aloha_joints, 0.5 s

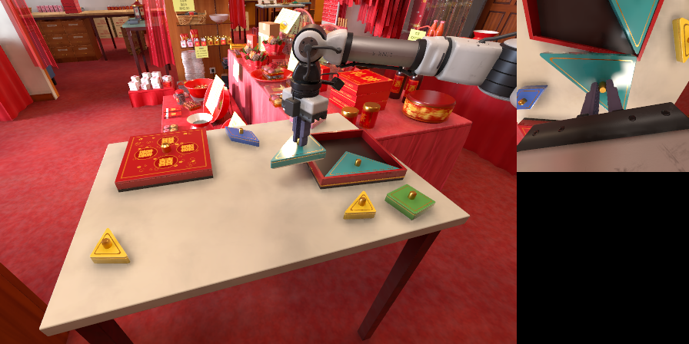R joints 23 92 -87 91 -88 93 -47, 751 212 113, 0 0 -100, -90 -43 0, 14. Torso joints 621. Base. Camera 200 389 441, 79 -10 -61, -13 -99 -1
[0.404, 1.602, -1.512, 1.594, -1.541, 1.628, -0.821, 0.13, 0.621, 0.000, 0.000, 0.000]

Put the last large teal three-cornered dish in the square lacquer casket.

[0.531, 1.589, -1.523, 1.529, -1.559, 1.619, -1.597, 0.00, 0.621, 0.000, 0.000, 0.000]
